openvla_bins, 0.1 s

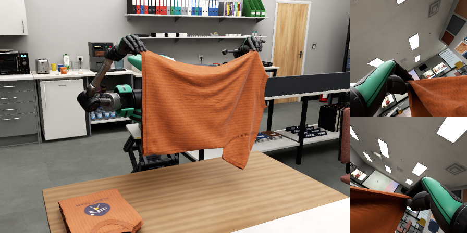R -134 -274 1392, 61 52 -60, 23 -84 -49, 0, tips 15 38 125, 22 51 126, 3 51 126, -12 46 122, -27 49 109. L 385 -320 1622, 18 58 -80, -7 81 58, 0, tips 16 -39 125, 22 -50 126, 5 -47 126, -12 -47 122, -28 -88 110. Base. Camera 819, 1 -97 -26

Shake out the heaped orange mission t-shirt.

131 112 116 128 128 128 0 128 128 128 128 128 128 128 128 128 128 128 128 128 128 128 131 112 116 128 128 128 0 128 128 128 128 128 128 128 128 128 128 128 128 128 128 128 128 128 128
